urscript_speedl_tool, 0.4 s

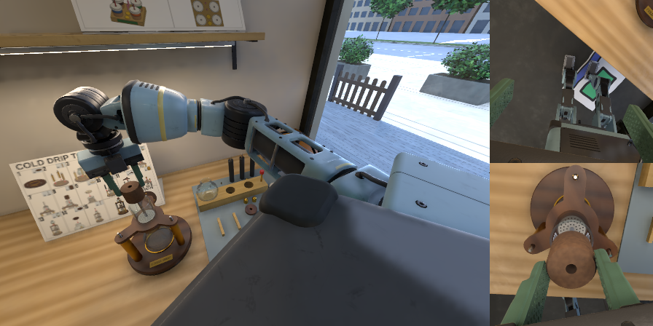R -306 334 328, -1 100 0, 77 1 64, 46. L -323 166 -24, 0 100 0, 64 0 77, 110. Base. Head -50 38. Camera 635, 0 62 79, 100 0 0

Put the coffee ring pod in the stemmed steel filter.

speedl(in_tool([0.000, 0.000, 0.019, -0.01, 0.00, 0.00]), a=5) # right
rq_move(168) # right
speedl(in_tool([0.000, 0.000, 0.000, 0.00, 0.00, 0.00]), a=5) # left
rq_move(0) # left
set_base([0.000, 0.000, 0.000])
set_head([0.00, 0.00])
